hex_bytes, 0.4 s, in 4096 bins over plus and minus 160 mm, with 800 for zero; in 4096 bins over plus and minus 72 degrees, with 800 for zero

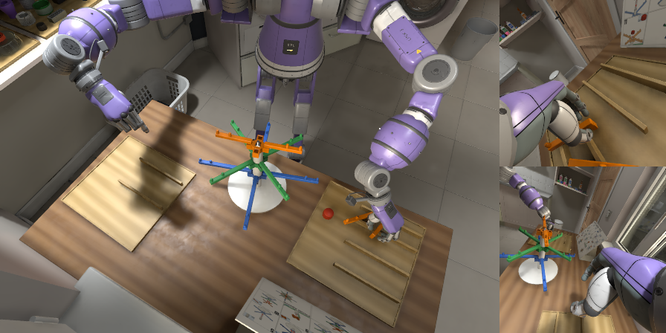R -303 602 497, 25 97 7, 63 -10 -77, 29, tips 15 16 125, 15 77 125, 6 43 74, -10 40 66. L 384 869 282, 1 100 -3, -68 3 73, 24, tips 15 -27 124, 24 -66 126, 6 -67 125, -10 -40 66. Base. Camera 918, -1 86 51, 100 1 0

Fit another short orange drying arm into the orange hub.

800800800800800800B378008008008008008008008008008008008007FC7F980D800800800CCD7FF7D4800800834800800834800800800800800800800
